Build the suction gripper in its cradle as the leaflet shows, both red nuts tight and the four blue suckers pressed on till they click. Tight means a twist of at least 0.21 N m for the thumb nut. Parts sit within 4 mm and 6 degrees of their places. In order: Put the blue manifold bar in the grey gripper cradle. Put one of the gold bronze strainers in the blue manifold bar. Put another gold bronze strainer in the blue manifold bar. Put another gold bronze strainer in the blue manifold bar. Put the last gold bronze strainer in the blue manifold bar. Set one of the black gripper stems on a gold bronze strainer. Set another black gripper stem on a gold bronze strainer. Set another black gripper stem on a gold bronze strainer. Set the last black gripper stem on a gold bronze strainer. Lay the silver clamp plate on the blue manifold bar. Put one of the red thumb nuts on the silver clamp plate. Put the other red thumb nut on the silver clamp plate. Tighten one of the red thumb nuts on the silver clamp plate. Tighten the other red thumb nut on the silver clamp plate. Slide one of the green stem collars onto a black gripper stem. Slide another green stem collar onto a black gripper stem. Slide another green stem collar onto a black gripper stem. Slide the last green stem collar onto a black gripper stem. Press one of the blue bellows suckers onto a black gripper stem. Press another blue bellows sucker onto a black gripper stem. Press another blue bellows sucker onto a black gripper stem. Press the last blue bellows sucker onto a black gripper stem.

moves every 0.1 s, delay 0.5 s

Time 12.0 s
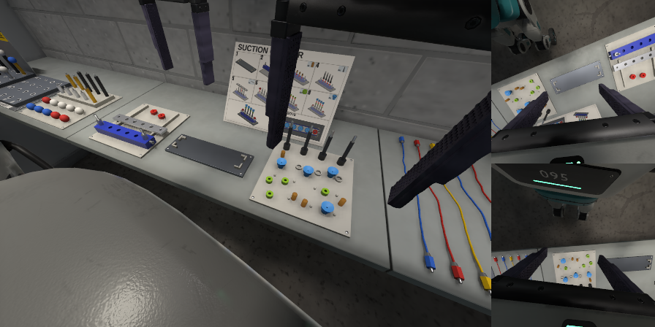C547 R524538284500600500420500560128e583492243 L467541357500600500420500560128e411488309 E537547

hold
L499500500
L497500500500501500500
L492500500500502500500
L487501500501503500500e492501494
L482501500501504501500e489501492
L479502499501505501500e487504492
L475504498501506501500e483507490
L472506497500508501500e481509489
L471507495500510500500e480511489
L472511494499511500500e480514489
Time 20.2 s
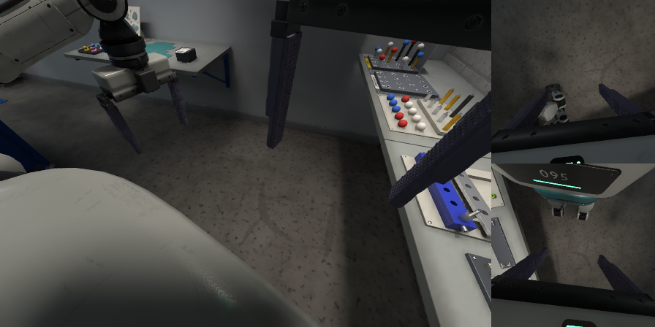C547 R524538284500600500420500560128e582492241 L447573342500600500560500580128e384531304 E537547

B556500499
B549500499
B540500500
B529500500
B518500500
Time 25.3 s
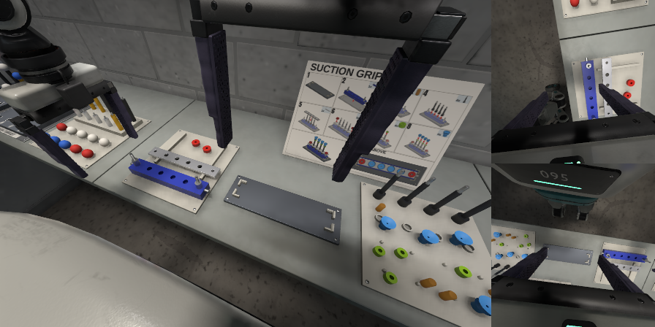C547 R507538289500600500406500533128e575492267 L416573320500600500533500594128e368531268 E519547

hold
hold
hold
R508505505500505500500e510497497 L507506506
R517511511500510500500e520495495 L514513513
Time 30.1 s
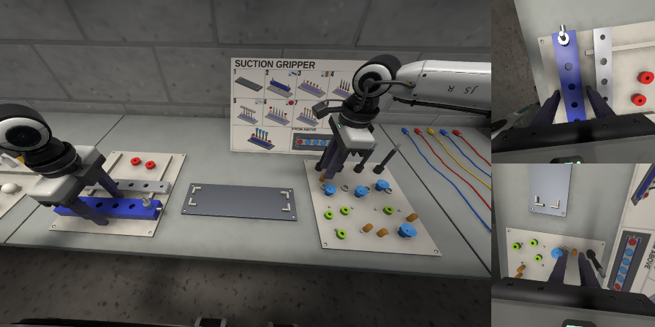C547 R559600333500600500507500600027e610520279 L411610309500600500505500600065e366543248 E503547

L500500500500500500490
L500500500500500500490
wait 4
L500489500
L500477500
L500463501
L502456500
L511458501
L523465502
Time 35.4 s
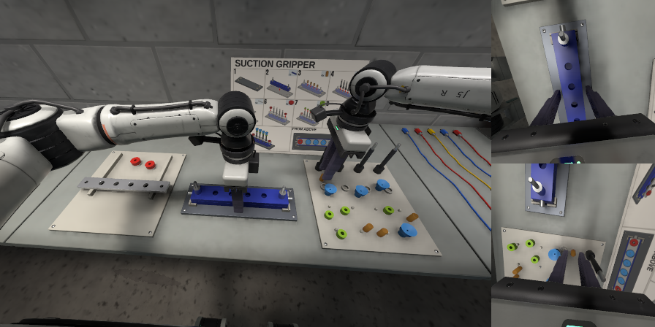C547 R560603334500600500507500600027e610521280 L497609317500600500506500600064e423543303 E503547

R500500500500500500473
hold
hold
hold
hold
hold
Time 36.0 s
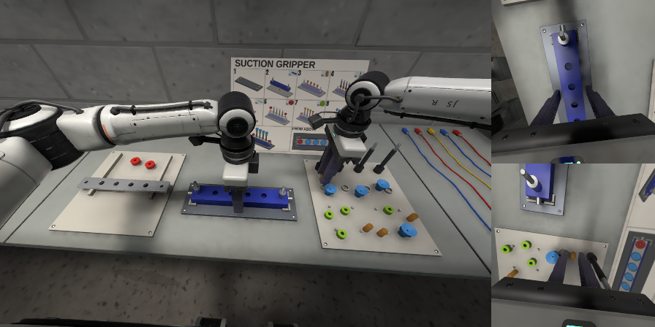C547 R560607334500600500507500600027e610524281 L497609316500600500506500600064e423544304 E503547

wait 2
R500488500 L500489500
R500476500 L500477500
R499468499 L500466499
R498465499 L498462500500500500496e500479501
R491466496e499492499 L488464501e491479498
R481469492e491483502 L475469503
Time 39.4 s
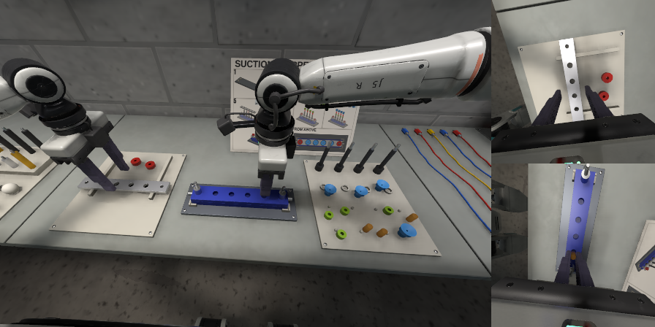C547 R513596315500600500507500600012e583514292 L412599327500600500506500600060e371539264 E503547

R500509500
R500506500
hold
hold
R500502499500500500518
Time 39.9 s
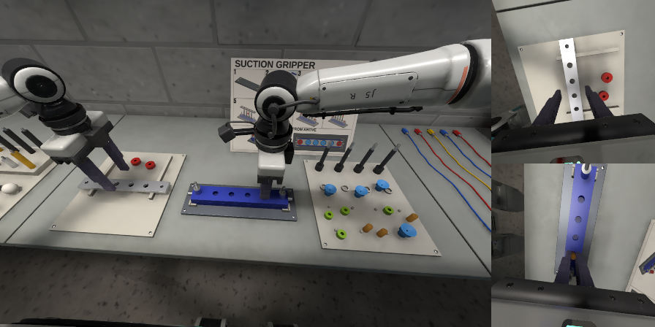C547 R513601316500600500507500600012e583516293 L412599327500600500506500600060e371539264 E503547

hold
hold
hold
R500502499
hold
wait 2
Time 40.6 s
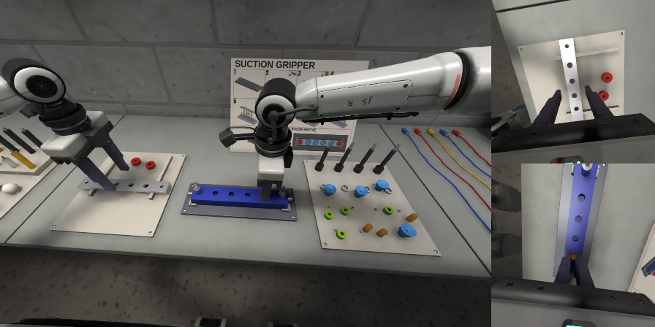C547 R513603316500600500507500600012e583517294 L412599327500600500506500600060e371539264 E503547

R500489499
R500476499
R500467500
R502467499
R512470497e511483490
R523474493
R537478488
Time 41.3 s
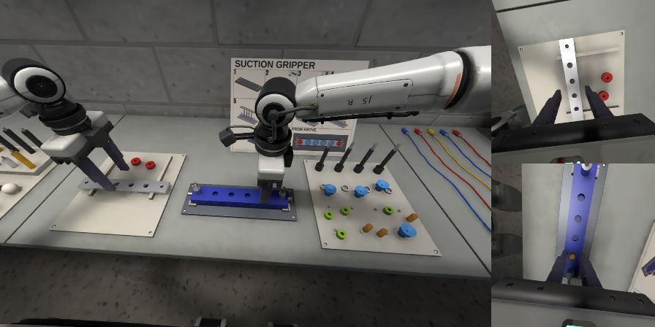C547 R513601315500600500507500600030e583516293 L412599327500600500506500600060e371539264 E503547

R546481485
R551486483
R552490482
R553496482e543505464
R554501483
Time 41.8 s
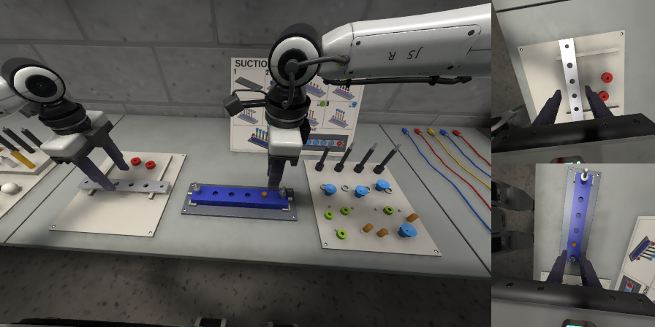C547 R519585314500600500507500600030e589508288 L412599327500600500506500600060e372539264 E503547

R554507483
R552513483
R548520484
R541526486
R527531491
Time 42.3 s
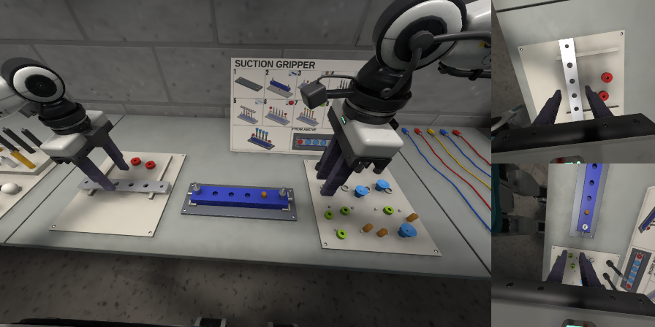C547 R546578305499600501507499600030e614508271 L412599327500600500506500600060e371539264 E503547

R514534496e506512490
R505530499e502506498
R501522499
R500512499
hold
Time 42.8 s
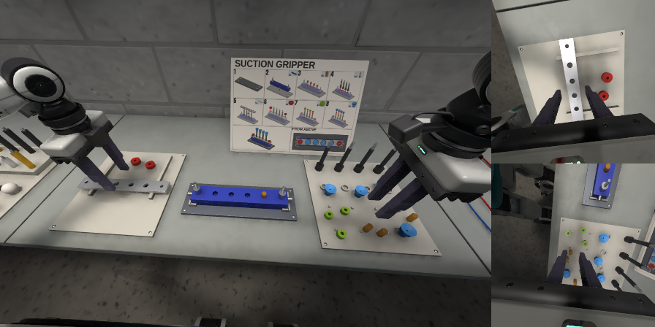C547 R572586296499600501507500600030e632521250 L412599327500600500506500600060e371539264 E503547

hold
hold
hold
R500508501
R500516501
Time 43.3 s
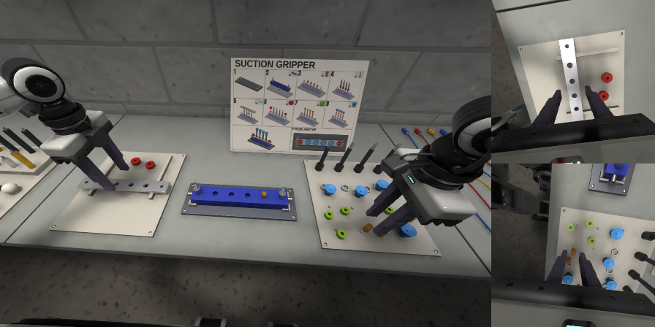C547 R576600295500600500507500600030e633525247 L412599327500600500506500600060e371539264 E503547

R500518500
R500514500
R500508500
R500503500
hold
R500500500500500500470
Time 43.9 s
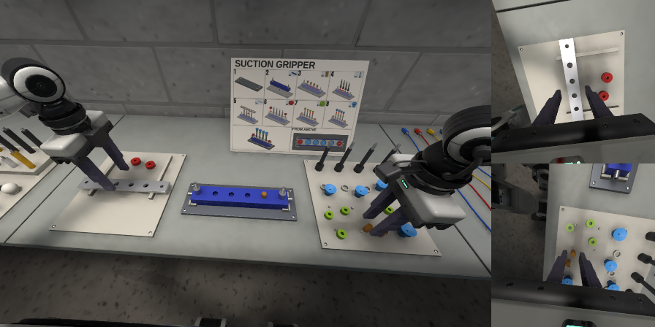C547 R576604295500600500507500600030e633526248 L412599327500600500506500600060e371539264 E503547

hold
hold
hold
hold
hold
hold
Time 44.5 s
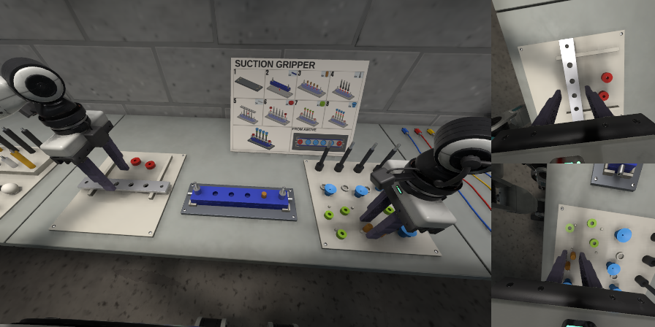C547 R576607295500600500507500600030e633527248 L412599327500600500506500600060e371539264 E503547

hold
R500487500
R500472500
R499463500
R496461501
R486463504e492480512
R474468507
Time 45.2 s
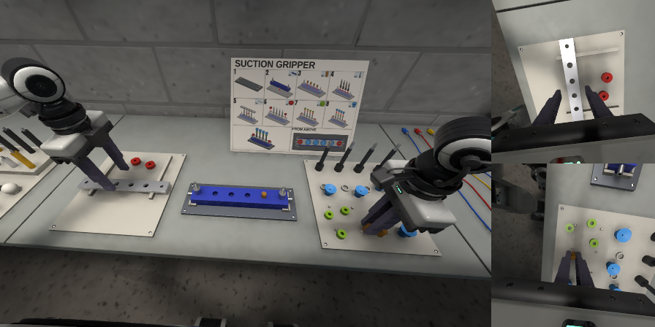C547 R576607295500600500507500600012e633527248 L412599327500600500506500600060e371539264 E503547

R461475511
R452482514
R448487515e465478541
R446491515e461480539
R446496515e459485536
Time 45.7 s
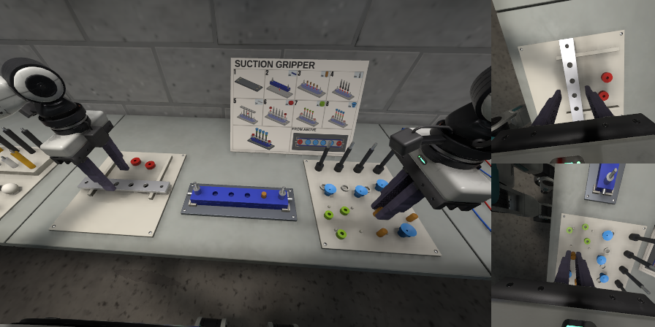C547 R571587297500600500507500600012e632521249 L412599327500600500506500600060e371539264 E503547

R446500515e457490534
R446504515e455495531
R446508515e453498528
R447513516
R450517515
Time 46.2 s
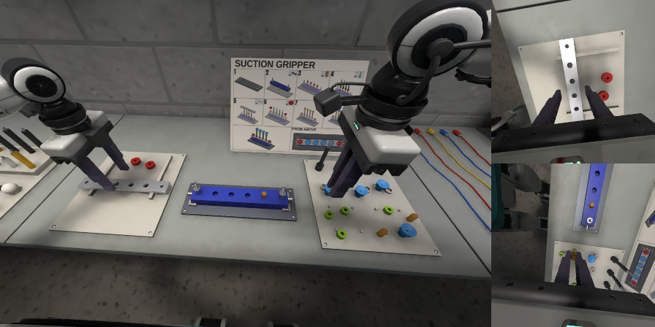C547 R545579304501600500507500600012e614509271 L412599327500600500506500600060e371539264 E503547

R456523513
R465528511
R480527508
R493522504
R499513502
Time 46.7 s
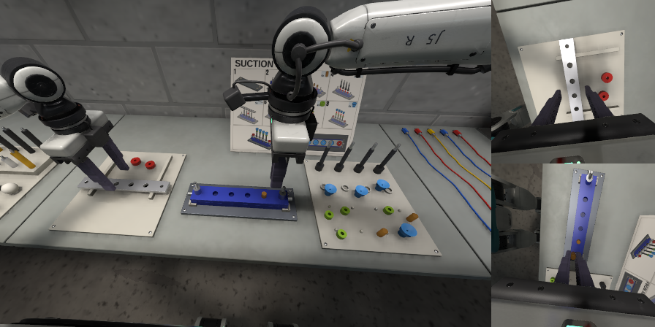C547 R515583312501600499507501600012e588506288 L412599327500600500506500600060e371539264 E503547

hold
L500500500
R500500500500499500500
hold
hold
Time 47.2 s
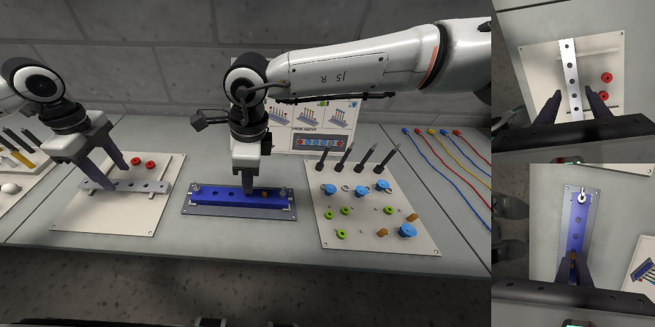C547 R502595316500600500507500600012e573513295 L412599327500600500506500600060e371539264 E503547

R501505501
R501511501
R500513500
R500511500
R500510500
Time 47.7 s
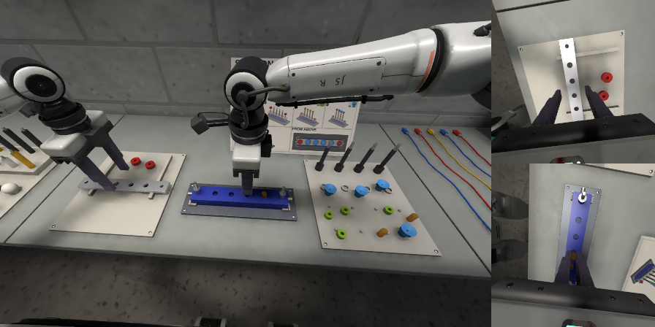C547 R502596316500600500506500600012e573514295 L412599327500600500506500600060e371539264 E503547

R500509500
R500506500
hold
hold
R500502500500500500518
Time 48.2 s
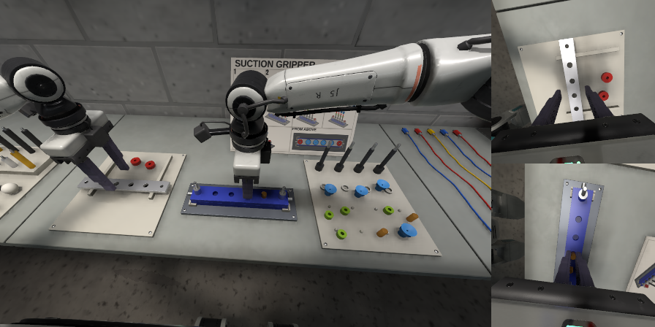C547 R502601316500600500506500600012e572516296 L412599327500600500506500600060e371539264 E503547

hold
hold
hold
R500501499
hold
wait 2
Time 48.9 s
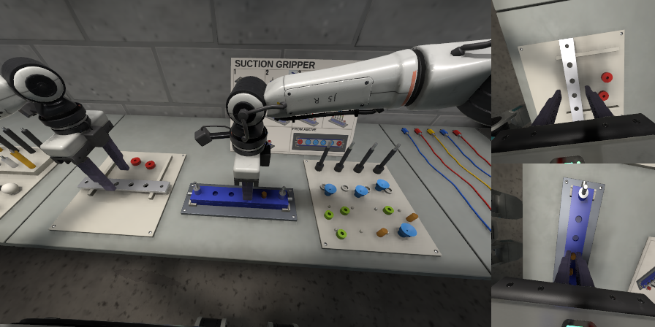C547 R502603316500600500506500600021e572517296 L412599327500600500506500600060e371539264 E503547

R500490499
R502478499
R508470498e508481493
R516469496 Le499496499
R531473492
R544477487
R550483485
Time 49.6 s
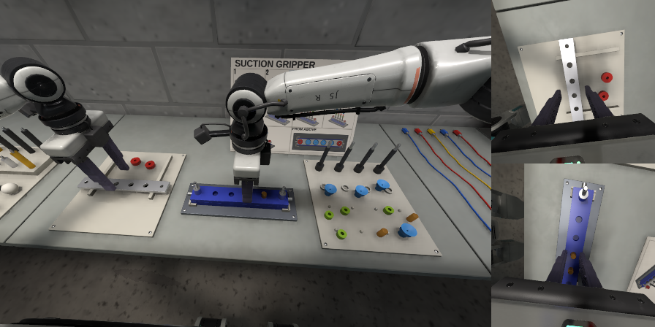C547 R502600316500600500506500600030e572517296 L412599327500600500506500600060e371539264 E503547

R552488485
R554492485
R554495484
R555499484e543506465
R555503484
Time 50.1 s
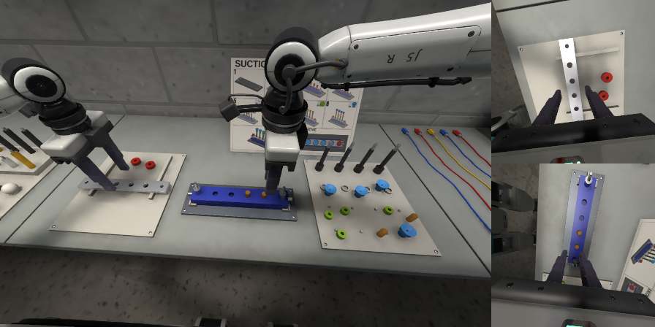C547 R518585311500600501506499600030e586508289 L412599327500600500506500600060e371538264 E503547

R554506484
R554509484
R553513485
R551518485
R544524487
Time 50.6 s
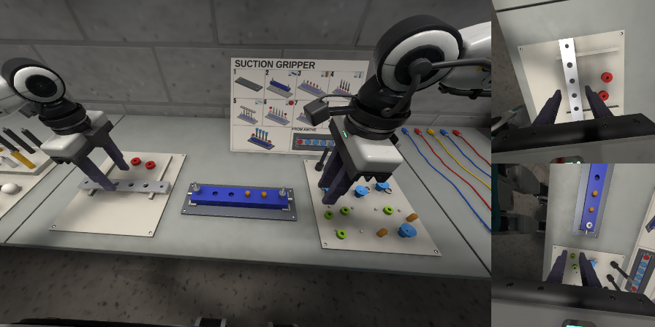C547 R547582303499600501506499600030e613509273 L412599327500600500506500600060e371538264 E503547

R535527490
R521525494
R508520498
R502511500
hold
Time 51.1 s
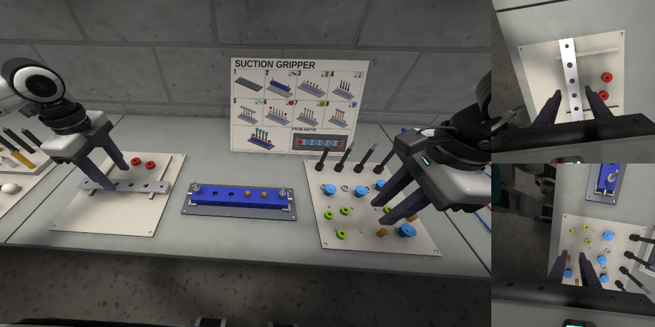C547 R576590295499600501506499600030e632522248 L412599327500600500506500600060e371538264 E503547

R500500500
hold
hold
R499508500e499498502
R499516500
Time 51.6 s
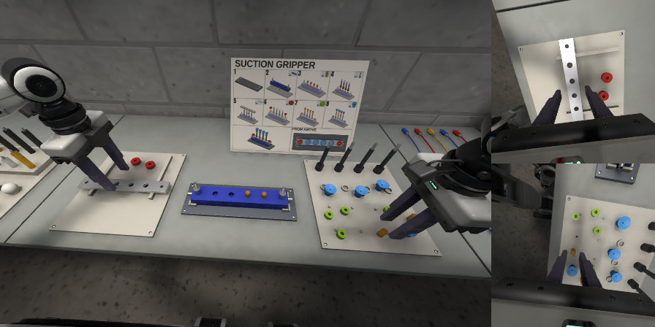C547 R583600292500600500506500600030e636529239 L412599327500600500506500600060e371538264 E503547

R500518500
R500515500
R500508500
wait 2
R500500500500500500470
hold
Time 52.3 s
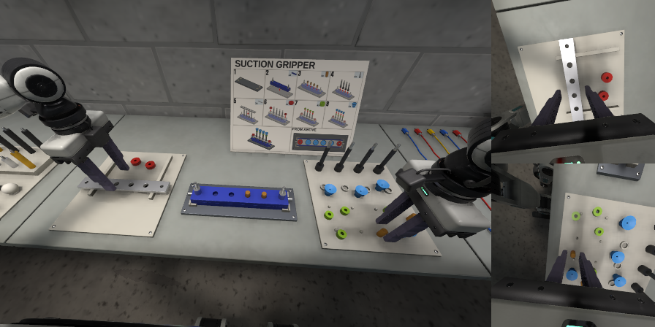C547 R583605292500600500506500600030e636529240 L412599327500600500506500600060e371538264 E503547

hold
hold
hold
hold
hold
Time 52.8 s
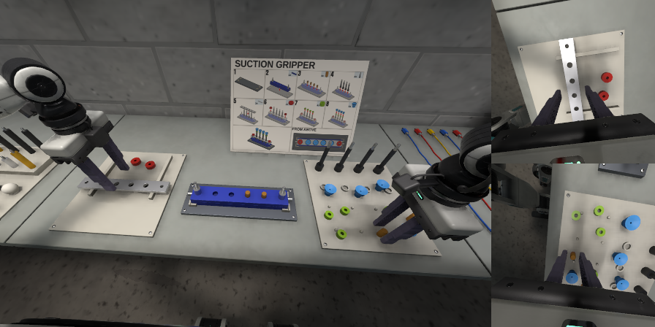C547 R583607292500600500506500600030e636529240 L412599327500600500506500600060e371538264 E503547

hold
R500489500
R500477500
R500467500
R498463500
R490465503
R480470506e492481520
R466475509e485474532
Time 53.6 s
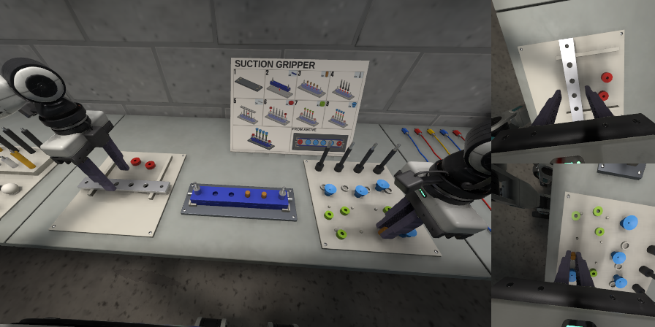C547 R583604292500600500506500600012e636529240 L412599327500600500506500600060e371538264 E503547

R455480512e478472541
R450485513e472474544
R448489514e469477542
R448493514e465481540
R447495514e462484538
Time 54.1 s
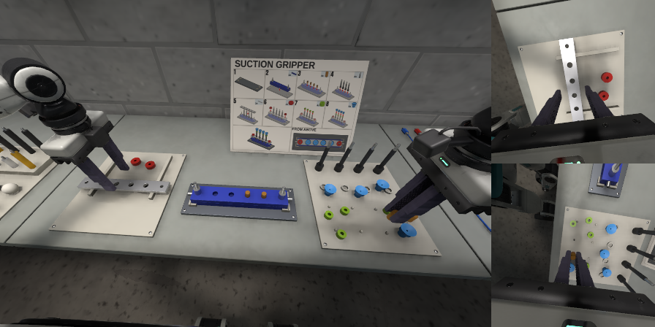C547 R577586294500600500506500600012e634523243 L412599327500600500506500600060e371538264 E503547

R447497514e459487535
R447499514
R447503514
R448505515
R449507515
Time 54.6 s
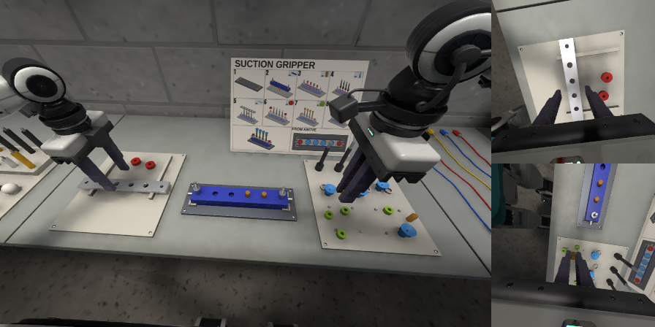C547 R549579301501600500506500600012e618509267 L412599327500600500506500600060e371538264 E503547

R448510515e452502520
R449514514e451504517
R452517514
R459522513
R468525511
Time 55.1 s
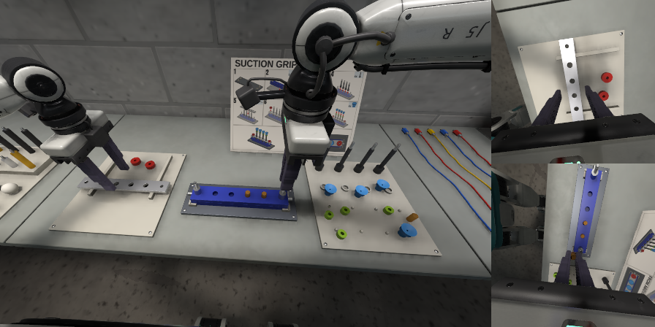C547 R520580309501600499506501600012e593504285 L412599327500600500506500600060e371538264 E503547

R482524506
R493519503
R499510502
R501504501
hold
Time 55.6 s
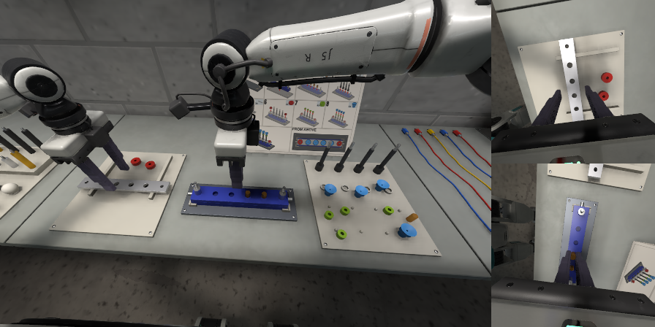C547 R494589315501600499506501600012e567509294 L412599327500600500506500600060e371538264 E503547

hold
hold
R501505501
R501510501
R501512500
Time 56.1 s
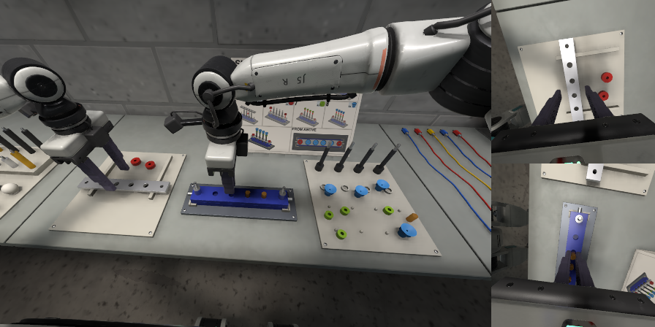C547 R491596316500600500506500600012e561513296 L412599327500600500506500600060e371538264 E503547

R500511500
R499510500
R500509500
R500506500
hold
R500501500
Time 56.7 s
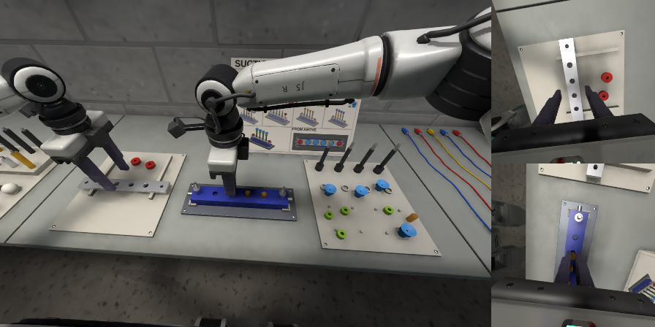C547 R491599317500600500506500600012e562515296 L412599327500600500506500600060e371538264 E503547

hold
R500501500500500500518
hold
hold
hold
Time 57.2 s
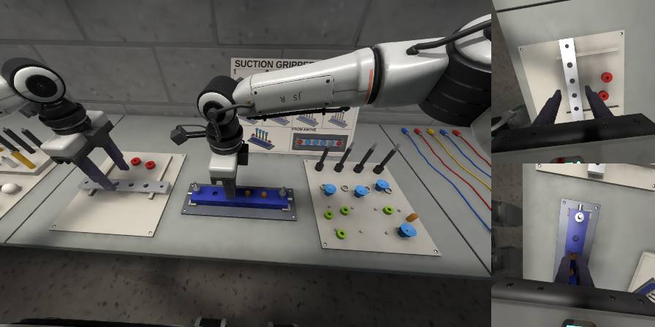C547 R491603317500600500506500600012e561517297 L412599327500600500506500600060e371538264 E503547

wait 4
R500490500
R501479500
R507474499
R515473498
R529476496
